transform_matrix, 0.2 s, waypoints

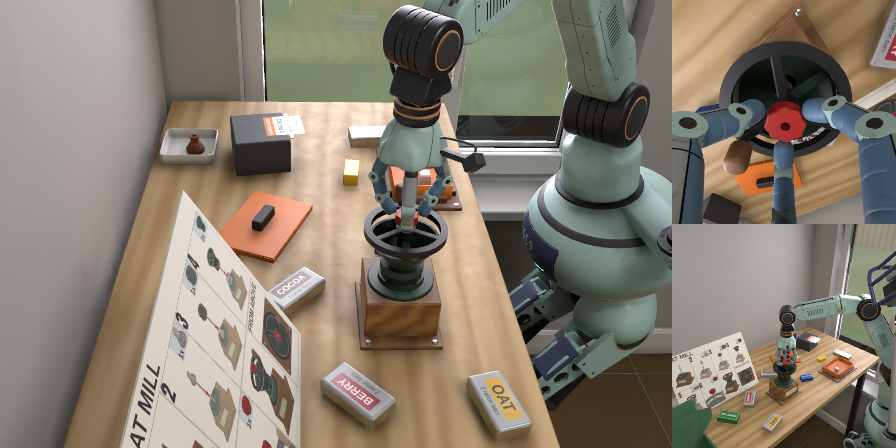R 429 269 199, -1 0 -100, 98 19 -1, 36, tips 0 -26 146, 23 12 147, -23 13 146. Base. Camera 725 1061 792, -19 -78 -59, -98 22 3
matrix: -0.191 0.981 -0.006 0.429 0.981 0.191 0.003 0.269 0.004 -0.005 -1.000 0.199; gripper: 0.036; thumb: 0.000 -0.026 0.146; index: 0.023 0.012 0.147; middle: -0.023 0.013 0.146
base: 0.000 0.000 0.000

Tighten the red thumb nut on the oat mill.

matrix: -0.622 0.783 -0.007 0.429 0.783 0.622 0.000 0.269 0.004 -0.005 -1.000 0.201; gripper: 0.038; index: 0.023 0.013 0.147
